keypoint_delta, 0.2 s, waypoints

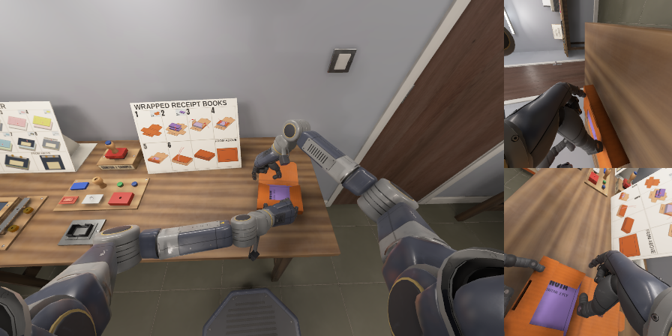R 58 580 433, 16 98 -14, -96 19 21, 40, tips 15 15 110, 15 96 126, 6 44 74, -10 40 66, -22 40 59. L 108 615 324, 9 63 77, -100 2 9, 69, tips 11 10 122, 15 -104 124, 6 -44 74, -10 -40 66, -21 -39 60. Base. Head -4 50. Camera 652, 0 77 64, 100 0 0

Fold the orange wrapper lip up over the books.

R524502526478506496490498509t501502496i500491496m500500501r500500501l500500500 L500509500510501497480506501t507498501i509513504m500500500r500500500l500500500 B500500500
